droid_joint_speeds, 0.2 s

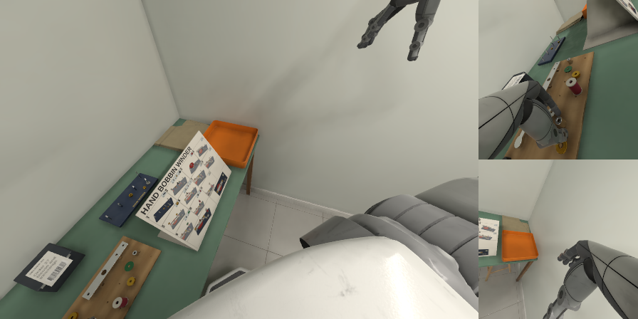R joints -28 92 75 112 101 -98 20, 383 -583 616, 0 0 -100, 100 0 0, 104, tips 9 -10 133, 25 112 135, 7 113 135, -11 113 131. L joints -49 50 -18 131 -7 -36 48, 232 388 30, 0 0 -100, -100 2 0, 16, tips 15 -28 134, 17 -73 135, 7 -47 80, -11 -44 72. Torso joints 840. Base. Camera 120 -36 736, 59 -29 -75, -45 -90 0

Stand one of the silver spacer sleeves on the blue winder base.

[0.00, 0.00, 0.00, 0.00, 0.00, 0.00, 0.00, 0.00, 0.000, 0.000, 0.000, 0.000, 0.000, 0.000, 0.000, 0.000, 0.000, 0.000, 0.000, 0.000, 0.00, 0.00, 0.00, 0.00, 0.00, 0.00, 0.00, 0.90, 0.006, -0.023, 0.000, 0.000, 0.029, 0.000, 0.000, 0.000, 0.000, 0.000, 0.000, 0.000, 0.000, 0.000, 0.000, 0.00]
